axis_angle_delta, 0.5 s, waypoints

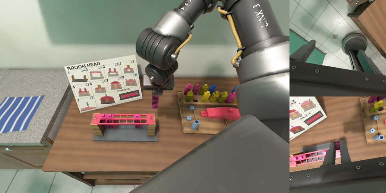R 443 -283 319, 37 -22 -90, -51 -86 0, 13. L 420 474 427, 0 0 -100, 0 -100 0, 110. Base. Head -30 50. Camera 117 -38 758, 56 -32 -77, -50 -87 0

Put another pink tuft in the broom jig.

right position: 0.1 6.3 -2.4; rotation: 0.08 0.15 0.99 0.4; gripper: 0.0
left position: 0.0 -0.1 0.0; rotation: -0.90 -0.43 -0.05 0.1
base: 0.0 0.0 -0.1
